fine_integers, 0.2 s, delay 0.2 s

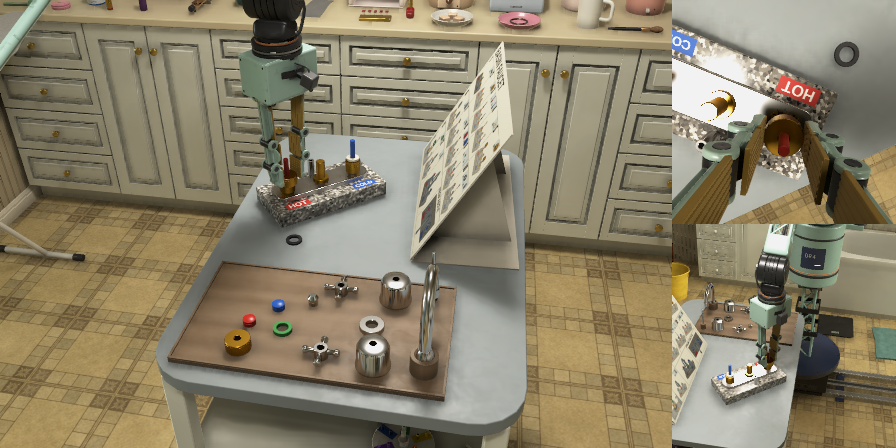R 984 -79 93, 0 0 -100, -83 55 0, 38. Base. Camera -140 -466 765, 80 21 -56, 23 -97 -3
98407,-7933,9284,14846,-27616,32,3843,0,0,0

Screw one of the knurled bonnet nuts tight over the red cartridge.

98398,-7921,9184,14856,-27628,23,5342,6,4,0
